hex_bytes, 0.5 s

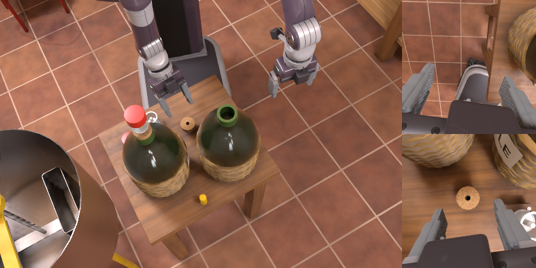R -152 1103 607, 27 88 -39, -83 0 -56, 68. L 173 965 582, 0 100 0, -94 0 -34, 94. Base. Camera 1219, -7 91 42, 100 7 0

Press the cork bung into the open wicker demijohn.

7B57C7A9F8108257D346D800800800800800800000800800800
